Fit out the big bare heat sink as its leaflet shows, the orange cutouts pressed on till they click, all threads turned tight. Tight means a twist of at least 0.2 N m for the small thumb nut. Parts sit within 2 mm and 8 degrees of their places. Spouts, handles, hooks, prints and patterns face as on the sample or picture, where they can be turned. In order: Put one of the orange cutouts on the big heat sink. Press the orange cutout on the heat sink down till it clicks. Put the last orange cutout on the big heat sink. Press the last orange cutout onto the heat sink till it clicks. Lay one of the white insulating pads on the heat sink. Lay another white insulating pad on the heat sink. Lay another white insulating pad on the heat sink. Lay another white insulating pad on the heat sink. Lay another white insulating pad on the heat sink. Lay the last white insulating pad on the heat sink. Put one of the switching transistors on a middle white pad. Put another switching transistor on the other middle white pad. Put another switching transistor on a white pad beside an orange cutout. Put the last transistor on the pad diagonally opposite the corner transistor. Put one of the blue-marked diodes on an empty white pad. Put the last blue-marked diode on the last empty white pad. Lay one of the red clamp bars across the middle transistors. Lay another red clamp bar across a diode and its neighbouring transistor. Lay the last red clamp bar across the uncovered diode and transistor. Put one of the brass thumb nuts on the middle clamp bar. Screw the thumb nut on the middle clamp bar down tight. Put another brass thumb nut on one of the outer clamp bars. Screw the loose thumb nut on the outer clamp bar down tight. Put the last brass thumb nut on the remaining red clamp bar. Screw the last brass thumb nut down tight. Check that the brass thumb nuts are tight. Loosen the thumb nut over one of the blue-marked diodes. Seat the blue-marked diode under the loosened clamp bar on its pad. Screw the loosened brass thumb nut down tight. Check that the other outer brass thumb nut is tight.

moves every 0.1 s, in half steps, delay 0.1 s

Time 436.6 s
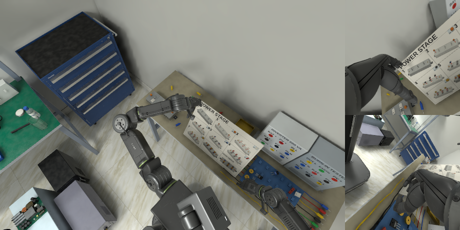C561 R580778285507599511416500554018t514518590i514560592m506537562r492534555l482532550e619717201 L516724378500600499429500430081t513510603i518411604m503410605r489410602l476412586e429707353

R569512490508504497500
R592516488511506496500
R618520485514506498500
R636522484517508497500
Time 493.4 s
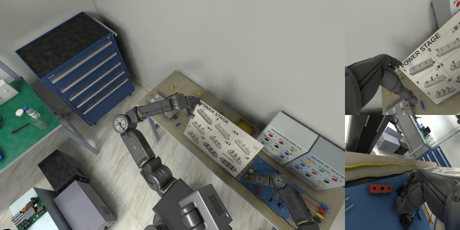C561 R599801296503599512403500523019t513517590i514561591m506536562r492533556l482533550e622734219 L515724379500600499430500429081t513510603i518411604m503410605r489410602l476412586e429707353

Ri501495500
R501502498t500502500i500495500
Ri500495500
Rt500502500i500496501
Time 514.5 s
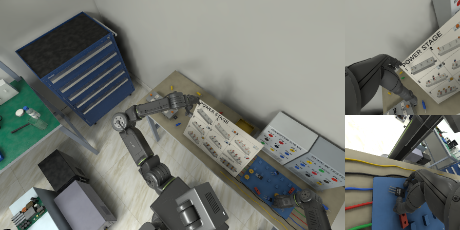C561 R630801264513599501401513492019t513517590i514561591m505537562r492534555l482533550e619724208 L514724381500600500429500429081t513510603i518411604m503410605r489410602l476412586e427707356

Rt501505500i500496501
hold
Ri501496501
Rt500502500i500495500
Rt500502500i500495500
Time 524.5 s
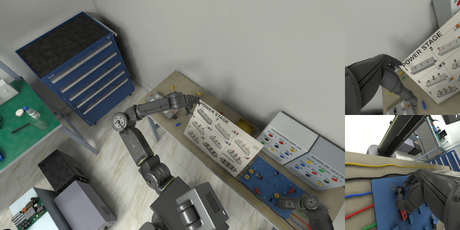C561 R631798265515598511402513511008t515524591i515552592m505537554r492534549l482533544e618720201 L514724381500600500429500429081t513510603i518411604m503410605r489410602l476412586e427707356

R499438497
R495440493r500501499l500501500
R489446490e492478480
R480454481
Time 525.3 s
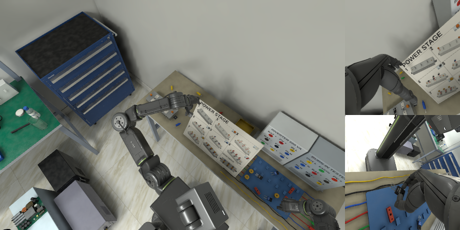C561 R627781261515598511402514511008t515524591i515552592m505538554r491535548l482535544e615716192 L514724381500600499429500429081t513510603i518411604m503410605r489410602l476412586e427707356

hold
hold
R498500499
hold
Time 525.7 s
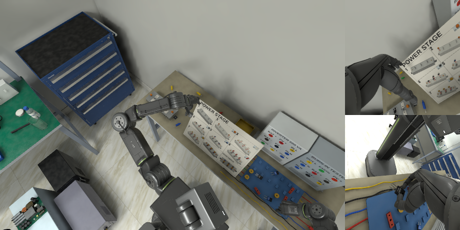C561 R624779258515598511402514511008t515524591i515552592m505538554r491535548l482535544e613717188 L514724381500600499429500429081t513510603i518411604m503410605r489410602l476412586e427707356

hold
hold
B500501500
B500505499
B499511498
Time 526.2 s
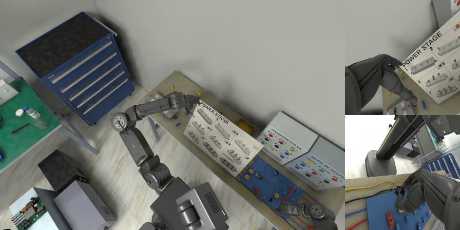C561 R624780258515598511402513511008t515524591i515552592m505538554r491535548l482535544e613717188 L514724381500600500429500429081t513510603i518411604m503410605r489410602l476412586e427707356

B499517498
B498523497
B498529496
B498534495
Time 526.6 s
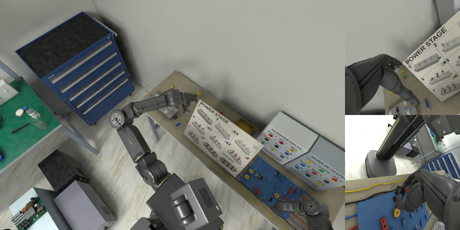C561 R618780262515598511402513512008t515524591i515552592m505538554r491535548l482535544e608717191 L510724386500600500429500430081t513510603i518411604m503410605r489410602l476412586e423707360

B498539495
B497544494
B497549493
B497554492
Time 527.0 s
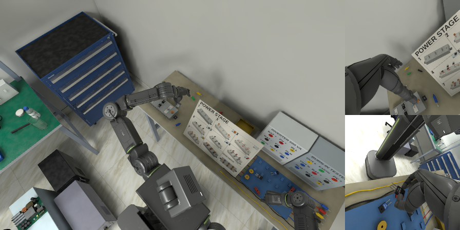C561 R607780271515598510402513513008t515524591i515552592m505538554r491535548l482535544e596717200 L500724396500600500428499431081t513510603i518411604m503410605r489410602l476412586e413707372

B497558492
B496562491
B496565491
B496569490
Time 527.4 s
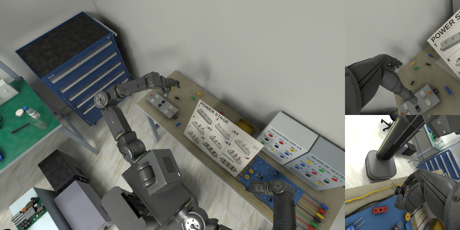C561 R589780284515598510402513516008t515524591i515552592m505538554r491535548l482535544e577717213 L485724412500600500426500433081t513510603i518411604m503410605r489410602l476412586e399707389

B496571490
B496573490
B496575490
B496577489
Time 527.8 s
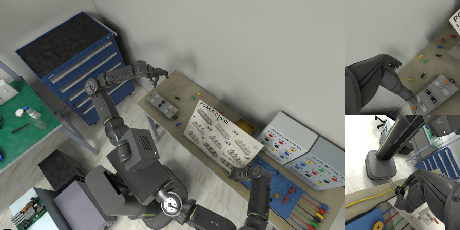C561 R568780301515598510403513519008t515524591i515552592m505538554r491535548l482535544e555717230 L468724432500600500424500435081t513510603i518411604m503410605r489410602l476412586e382707411

B496578489
B495578489
B495577489
B495577489
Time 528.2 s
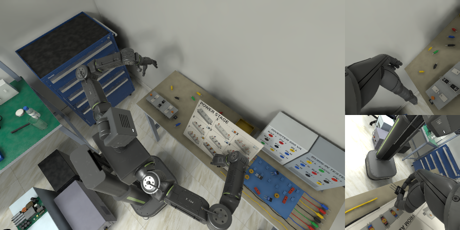C561 R546780320516598509403513522008t515524591i515552592m505538554r491535548l482535544e531717249 L450724454500600499422499437081t513510603i518411604m503410605r489410602l476412586e364707436

B496576489
B496575489
B496573490
B496571490
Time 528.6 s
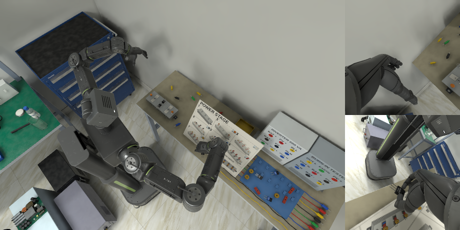C561 R526780339516598508404513525008t515524591i515552592m505538554r491535548l482535544e508717269 L434724476500600499420500440081t513510603i518411604m503410605r489410602l476412586e346707460

B496568491
B496565491
Rt499503499i501494496 B497561491
B497557491
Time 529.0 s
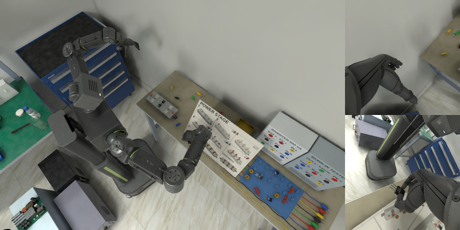C561 R508780357516598508405514527008t515524591i515552592m505538554r491535548l482535544e488717287 L419724496500600499419500442081t513510603i518411604m503410605r489410602l476412586e331707483

B497553493
B497549494
B497544494
B497538494
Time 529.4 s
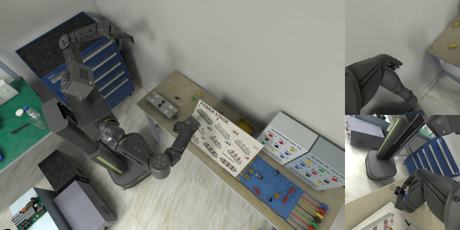C561 R494779371516598508405514529009t514523592i515551591m505538554r491535548l482535544e472717302 L409724512500600499417500443081t513510603i518411604m503410605r489410602l476412586e320707501

B498533495
B499528496
B499522497
B499516498
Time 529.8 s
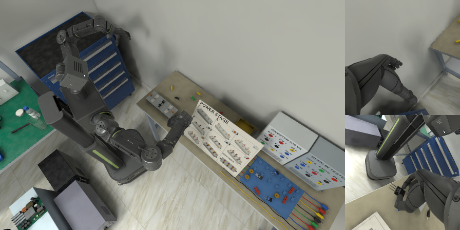C561 R486779379517598507406514530009t514523592i515551591m505538554r491535548l482535544e462717312 L403724522500600499417500445081t513510603i518411604m503410605r489410602l476412586e313707513

B499510499
hold
hold
Rt500505498i501495499
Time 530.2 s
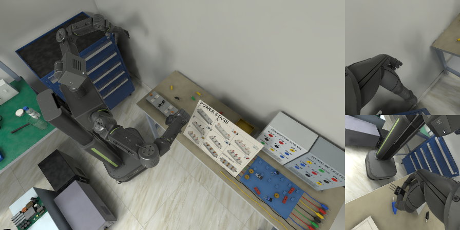C561 R484779382517598507406514531009t514523592i515551591m505538554r491535548l482535544e459717315 L401724525500600499417500445081t513510603i518411604m503410605r489410602l476412586e311707517

hold
hold
hold
hold
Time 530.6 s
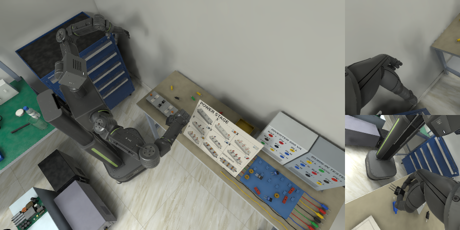C561 R484780381516598508406513531008t514523592i515551592m505538554r491535548l482535544e459717315 L401724524500600500417500445081t513510603i518411604m503410605r489410602l476412586e311707517

hold
hold
R488500514500504500500
R477500533500508500500
R460500560500516500500
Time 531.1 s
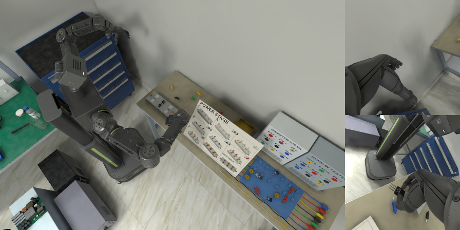C561 R483780382516598507406513532008t514523592i515551592m505538554r491535548l482535544e459717315 L401724524500600500417500445081t513510603i518411604m503410605r489410602l476412586e311707517

R448500582500522500500
R435500603500528500500e527482548
R424502619502532500500e532476562
R420502628502534500500e536470579
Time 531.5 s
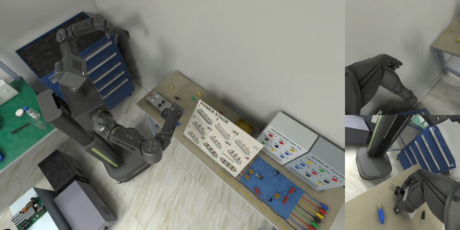C561 R475780397517598504411514543008t514523592i515551592m505538554r491535548l482535544e462715320 L401724524500600500417500445081t513510603i518411604m503410605r489410602l476412586e311707517

R418502630502536500500e535470589
R418500630502536500500e533468605
R418500630502534500500e528464616
R421502624504532501500e521462623
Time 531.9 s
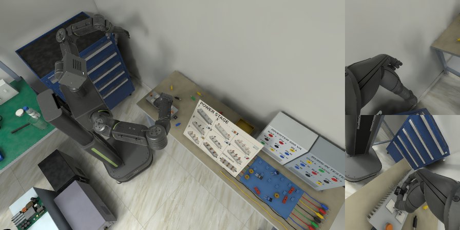C561 R462780419518598500422514561008t514523592i515551592m505538554r491535548l482535544e468710335 L401724524500600500417500445081t513510603i518411604m503410605r489410602l476412586e311707517

R425504615504530501500e510460624
R439516594504526501500
R453528571502522500500e503492587
R473538541t500505497i500496498e505516555
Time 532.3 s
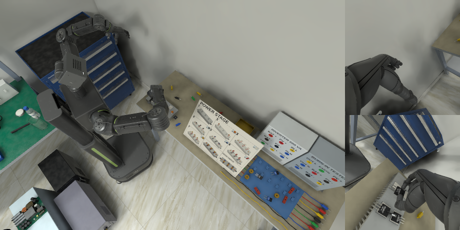C561 R450782438518598498433514573008t514523592i515551592m505538554r491535548l482535544e471703356 L401724525500600500417500445081t513510603i518411604m503410605r489410602l476412586e311707517

R485540519e507528531
R495530505
R498516500502500499500
hold
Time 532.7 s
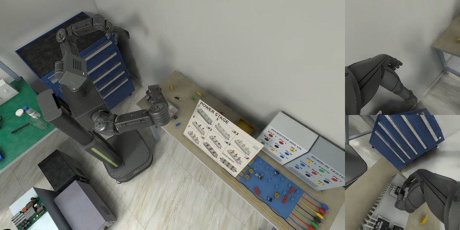C561 R447788442517598497436513576008t514524591i515552592m505538554r491535548l482535544e472706363 L401724524500600500417500445081t513510603i518411604m503410605r489410602l476412586e311707517

hold
hold
R499500498502498500500
hold
R499502498500496500500
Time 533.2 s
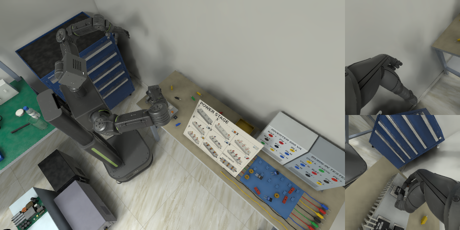C561 R447788442518598498436513576008t514524591i515552592m505538554r491535548l482535544e472706363 L401724524500600499417500445081t513510603i518411604m503410605r489410602l476412586e311707517

R499504498500498500500
R499506498
hold
hold
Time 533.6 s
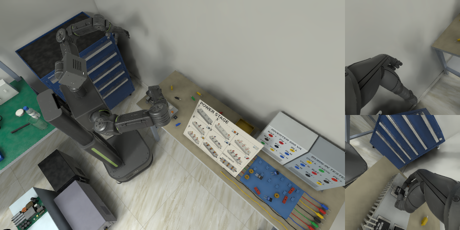C561 R447789442518598498435513575008t514524591i515552592m505538554r491535548l482535544e472707363 L401724524500600499417500445081t513510603i518411604m503410605r489410602l476412586e311707517

hold
R499504498
R499508498
R499510498
R499508498
